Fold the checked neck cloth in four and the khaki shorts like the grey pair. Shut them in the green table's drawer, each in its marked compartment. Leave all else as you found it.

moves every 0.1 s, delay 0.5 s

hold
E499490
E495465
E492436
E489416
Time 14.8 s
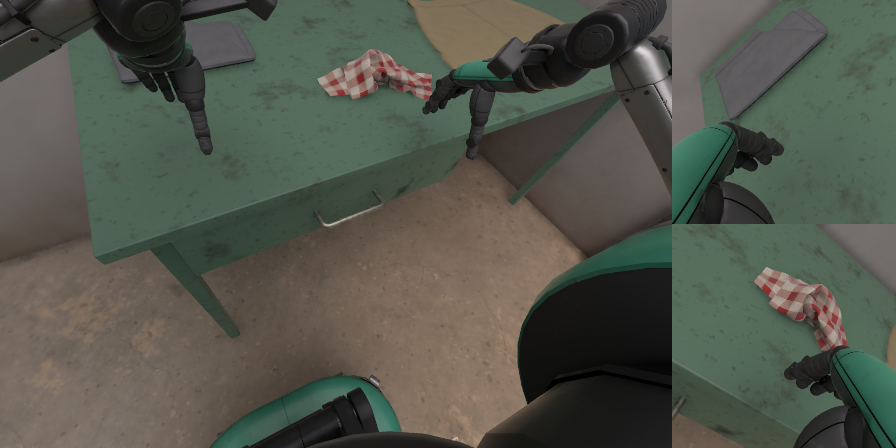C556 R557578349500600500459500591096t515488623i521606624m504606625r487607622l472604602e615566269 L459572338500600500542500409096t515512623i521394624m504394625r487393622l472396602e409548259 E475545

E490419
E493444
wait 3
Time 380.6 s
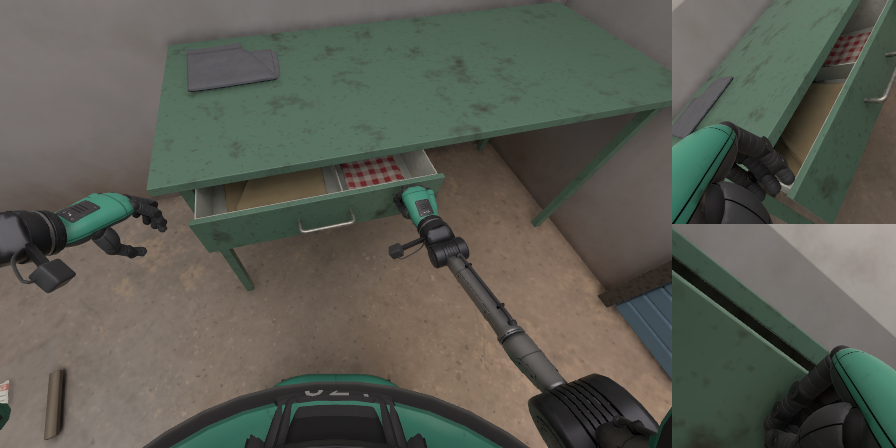C556 R543656370485576563482435574000t515539624i521549625m504543622r488548621l472552609e572602249 L418612317507598516458517411035t515478624i521428625m504428625r488428622l472427609e374517230 E500552

R496499522
R497499519
R498499516
R499499513
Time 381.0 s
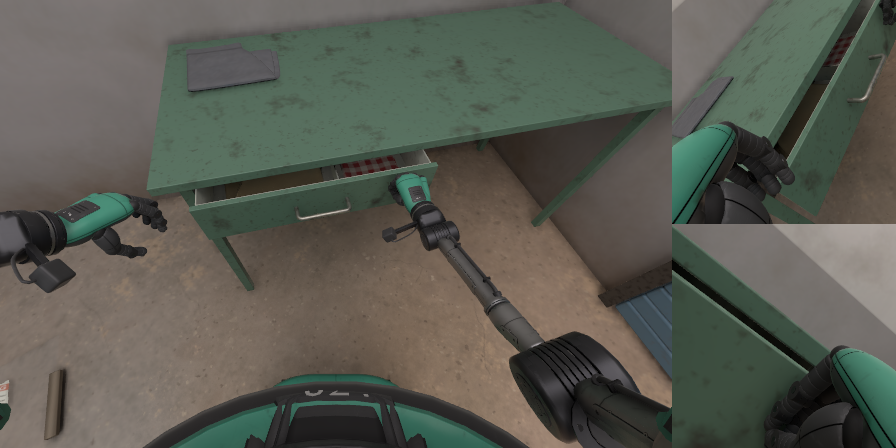C556 R540656382485576563482435574000t515539624i521549625m504543622r488548621l472552609e569599261 L418612317507598516458517411035t515478624i521428625m504428625r488428622l472427609e374517230 E500552

hold
R500498506
hold
hold
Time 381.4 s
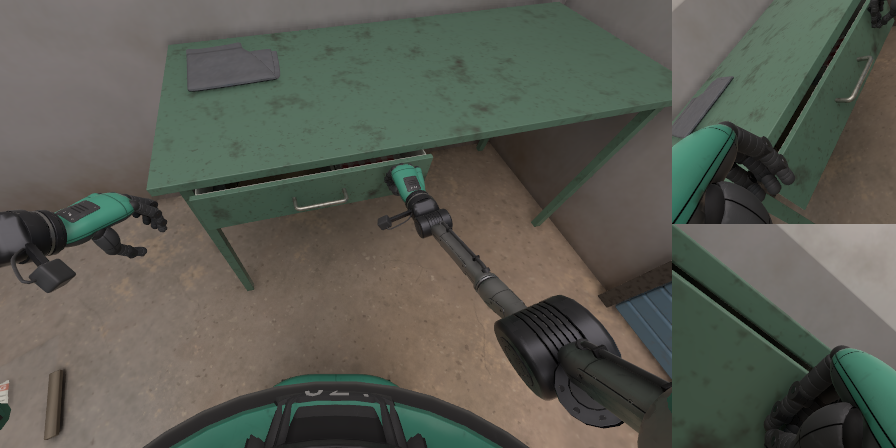C556 R538656389485576563482435574000t515539624i521549625m504543622r488548621l472552609e565595270 L418612317507598516458517411035t515478624i521428625m504428625r488428622l472427609e374517230 E500552

hold
Re501502501 L500503501
R500497505500500500500e504509497 L500507501e500508499
Re507516494 L500512501e500513499
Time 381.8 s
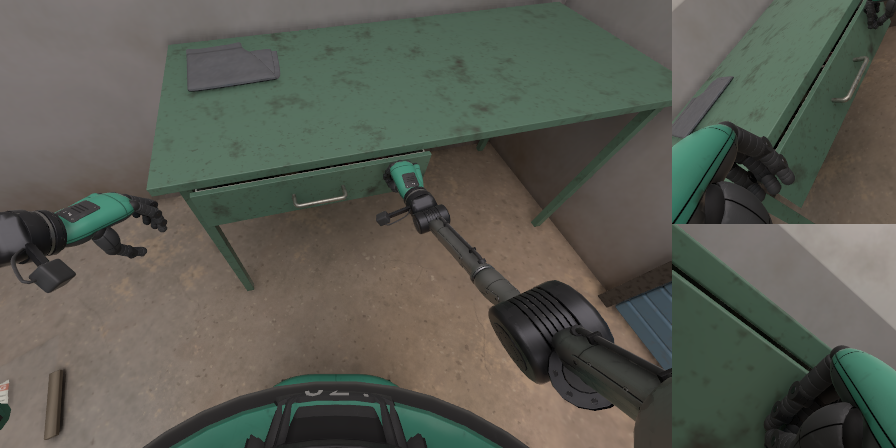C556 R538656391485576563482435574000t515539624i521549625m504543622r488548621l472552609e564593273 L418612317507598516458517411035t515478624i521428625m504428625r488428622l472427609e374517230 E500552

Re510521493 L500515501e500515500
Re510524492 L500518501e501516501
Re510526492 L500519501e501517501
Re510526494 L500520501e501518501
Re510525496 L501519501e501518500
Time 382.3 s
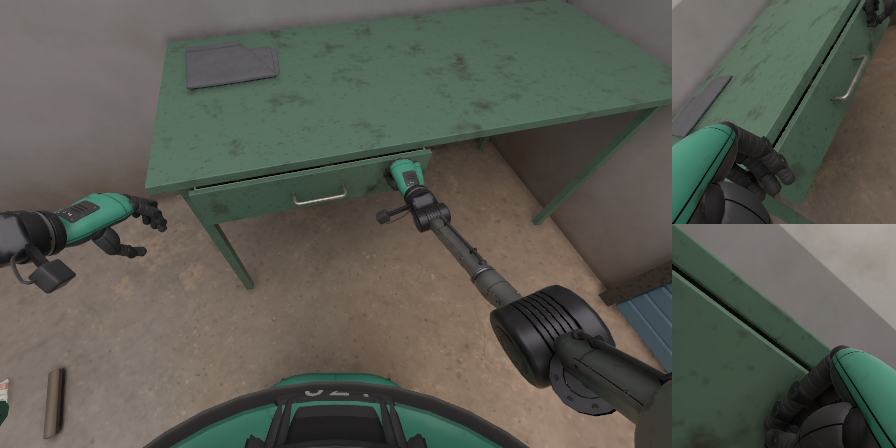C557 R538655391485576563482435574000t515539624i521549625m504543622r488548621l472552609e564593271 L418613316507598516458517411035t515478624i521428625m504428625r488428622l472427609e374516230 E500552

Re508522497 L500518501e501517500
R500498504e507519499 L500515501e501514500
R500499504e506513501 L500511501e501511500
Re504508502 L500507501e501507499
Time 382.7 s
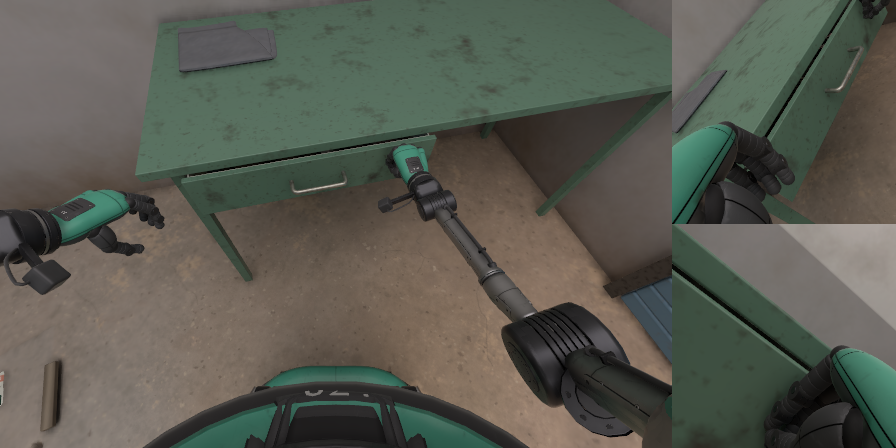C558 R538647388485576563482435574000t515539624i521549625m504543622r488549621l472552609e567595264 L418612313507598516458517411035t515478624i521428625m504428625r488428622l472427609e374515227 E500552

L500502501
hold
hold
hold
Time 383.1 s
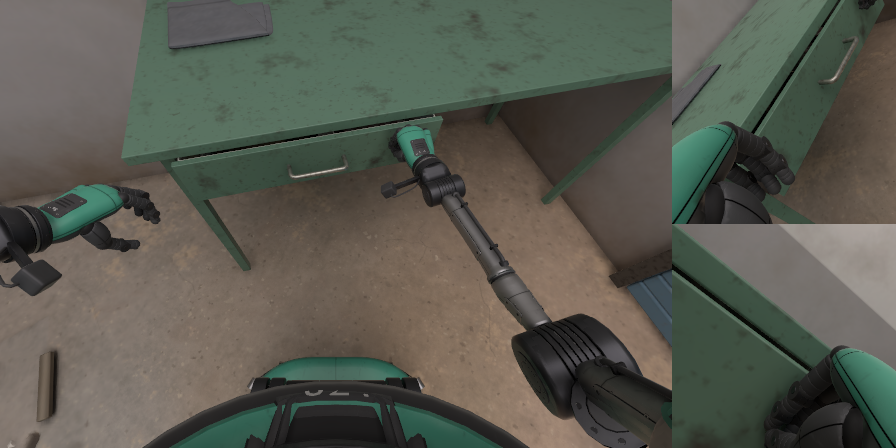C560 R538639384485576563482435574000t515539624i521549625m504543622r488549621l472552609e570598258 L418611310507598516458517411035t515478624i521428625m504428625r488428622l472427609e375514224 E500552

hold
R500501505
R500503506501500500500
R500506507502500500500
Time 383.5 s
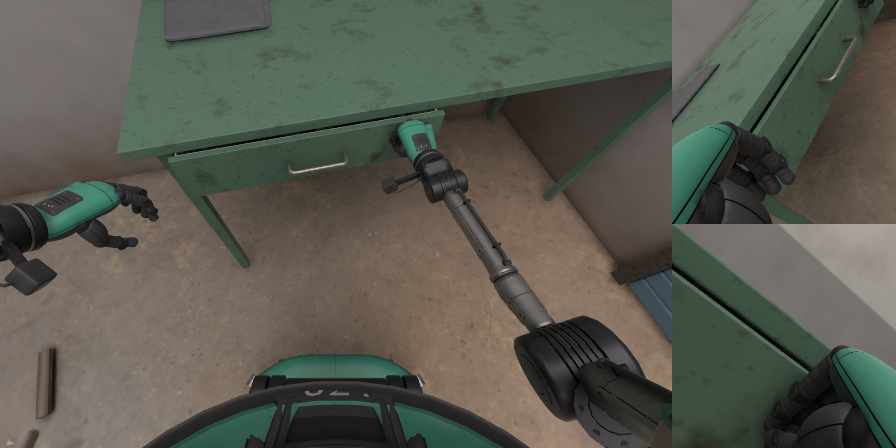C561 R538636383485576563482435574000t515539624i521549625m504543622r488549621l472552609e571598256 L418610309507598516458518411035t515478624i521428625m504428625r488428622l472427609e375513223 E500552

R500509508502499501500i500500499
R499510509502499501500t500504498
R499509510
R498507511501500501500
R498506511501500501500
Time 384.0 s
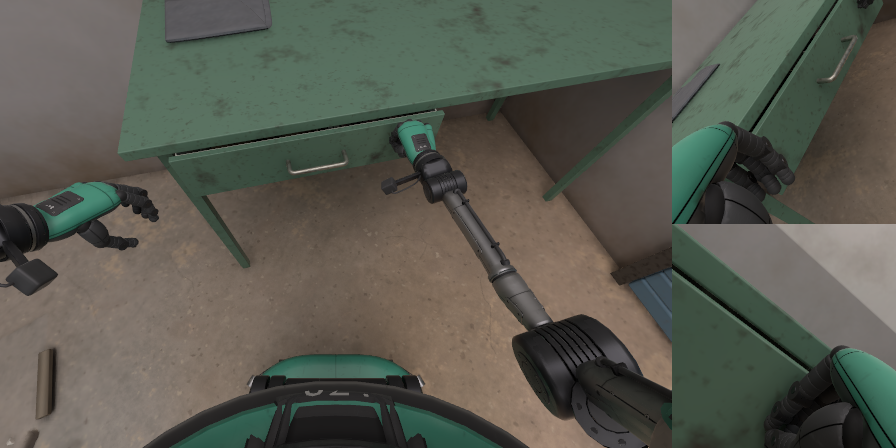C560 R538637384485575564483434573000t515539624i521549625m504543622r488549621l472552609e570598257 L418610309507598516458518411035t515478624i521428625m504428625r488428622l472427609e375514223 E500552

R497505511
R497504512
R497503511
R498503510
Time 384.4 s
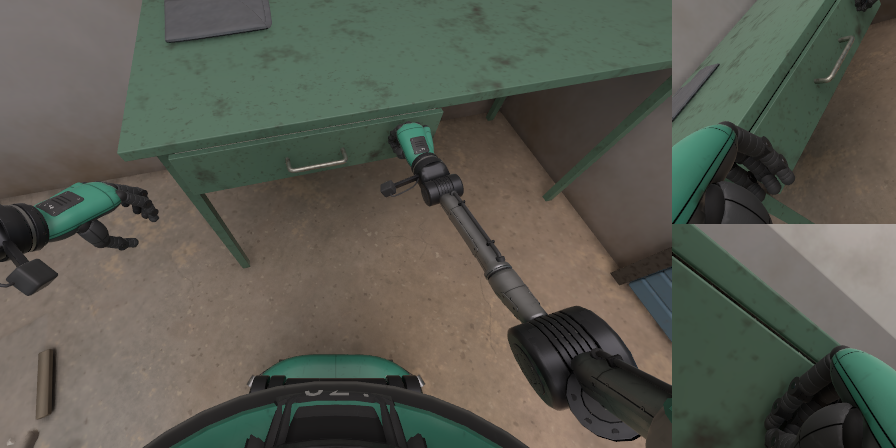C560 R538639386484573567483432571000t516539624i521549624m504543622r488549621l472552609e569597259 L418610309507598516458517411035t515478624i521428625m504428625r488428622l472427609e375514223 E500552

hold
Ri500501501
R498503506499499500500
hold
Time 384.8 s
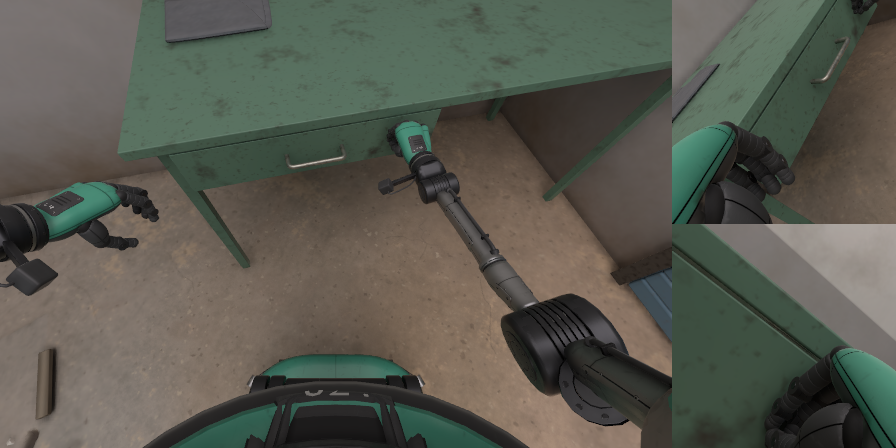C560 R537640389484572568484430570000t516539624i521549624m504543622r488549621l472552609e567596263 L418610309507598516458517411035t515478624i521428625m504428625r488428622l472427609e375514223 E500552

Rt500504499
hold
R498503507
R498502508
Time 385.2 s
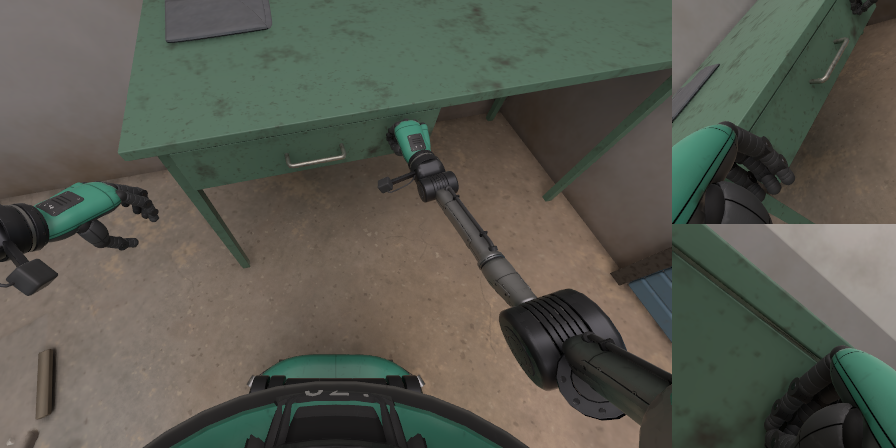C560 R537640390484572568484430570000t515538624i521548624m504543621r488548621l472552609e567595264 L418610310507598516458518411035t515478624i521428625m504428625r488428622l472427609e375514223 E500552

R498502509
R498501510
Rm499508504
Rt500504498i500503501
hold
Ri501504501
R498502508t499504499i501505502m499510505r499505502l500501500 Lt500503500i500497500m500497500r500497500l500496500
R498502504t499491502i502518505m498522508r498518505l497511502 Lt500509500i500492500m500491500r500491500l501492500
